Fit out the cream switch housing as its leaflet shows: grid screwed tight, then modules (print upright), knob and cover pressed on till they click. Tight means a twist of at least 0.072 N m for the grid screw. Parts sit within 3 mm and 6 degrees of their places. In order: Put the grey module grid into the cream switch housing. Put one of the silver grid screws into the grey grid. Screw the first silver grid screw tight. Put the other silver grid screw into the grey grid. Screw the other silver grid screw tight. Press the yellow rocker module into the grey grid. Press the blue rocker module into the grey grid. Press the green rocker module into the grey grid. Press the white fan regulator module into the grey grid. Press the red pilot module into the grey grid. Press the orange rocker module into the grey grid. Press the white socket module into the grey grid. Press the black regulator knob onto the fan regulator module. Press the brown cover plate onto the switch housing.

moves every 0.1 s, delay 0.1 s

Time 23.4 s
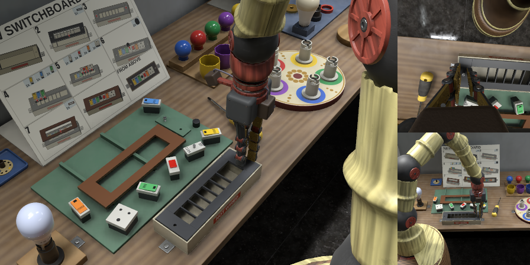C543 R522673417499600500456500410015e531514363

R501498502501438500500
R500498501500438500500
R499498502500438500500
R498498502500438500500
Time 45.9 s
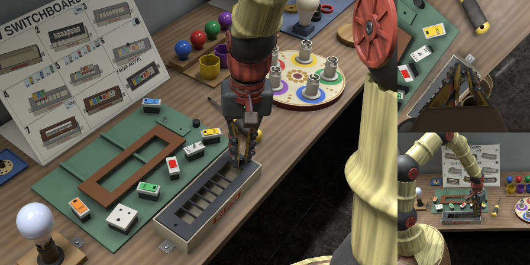C543 R521673417499600501599501515015e531515361

R503499498500439500500
R503499500501439500500
R503499500501441500500
R502498500501450500500
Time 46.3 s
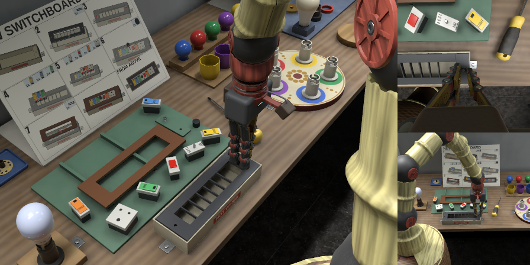C543 R522673417499600501553500585015e531515361

R501499500500462500500
R501499500500475500500
R500499500500485499486
R500499499501490500500
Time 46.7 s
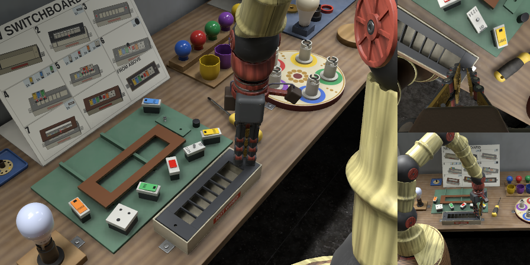C543 R523673418499600500506500600015e532516362

R500499499500492500500
R500499499500495500500
hold
R500498499
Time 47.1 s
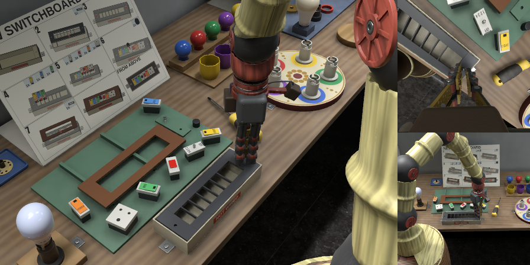C543 R523674418499600500497500600009e532516362

hold
hold
hold
hold
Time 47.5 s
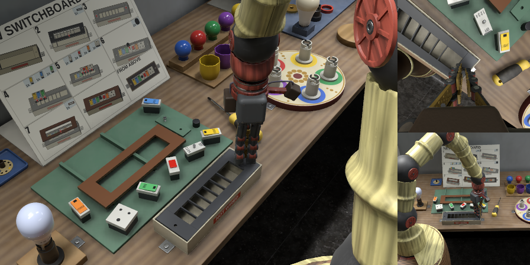C543 R523674418499600500497500600007e531516362

hold
hold
R500498498500522500500
R500498497500543500500
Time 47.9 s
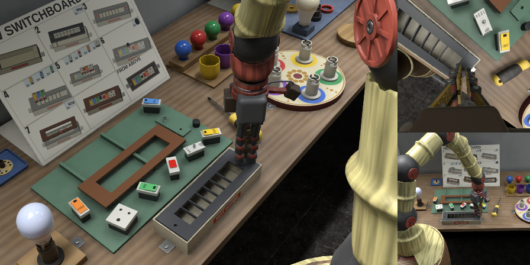C543 R523674418499600500499500600007e531516362

R499498496500553500500
R499498496500553500500
R498498497500554500500
R498498497500554500500
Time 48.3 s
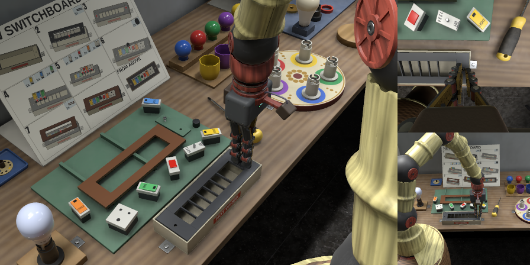C543 R522674417500600501567500574007e531516361

R497498498500554500500
R497498498500553500500
R497498499500553501500
R497498499500553501500
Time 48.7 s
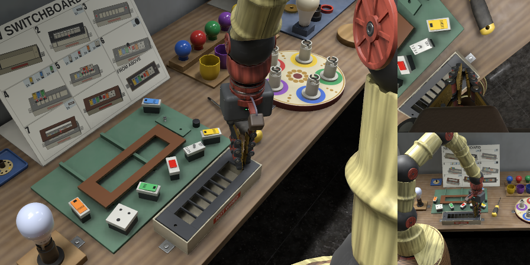C543 R521674416500600500600500507007e530516361

R497498500500550500500
R498498500500545500500
R498498500500542500500
R498498500500542501500
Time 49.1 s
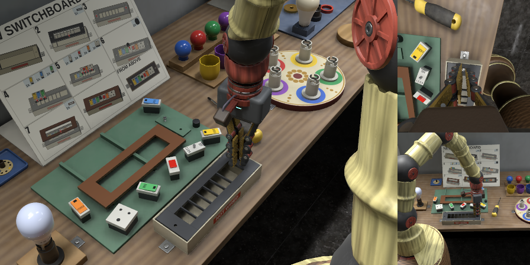C543 R520674417500600500582500442007e530516361

R498498501500542501500
R499498501500540500500
R499498500500526500500
hold
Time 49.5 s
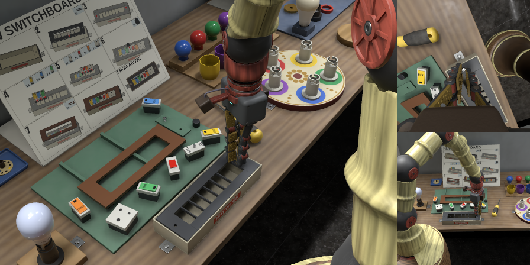C543 R520674417500600500538500408007e530516362

R500498499
hold
R500498499500502500500
R500498500500510500500
R500498500500517500500
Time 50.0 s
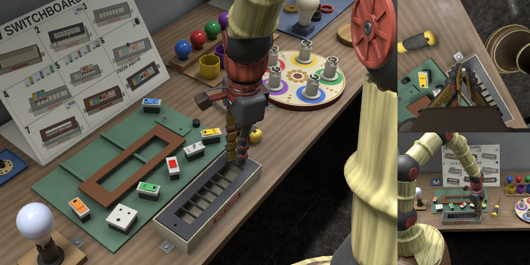C543 R520674417499600500534500406007e530516362

R500498500501514500500
hold
hold
hold
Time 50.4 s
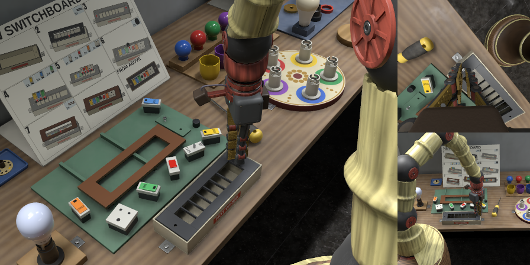C543 R520674418499600500518501402007e530516362

R500497499500500500510
R500497499500500500508
hold
hold
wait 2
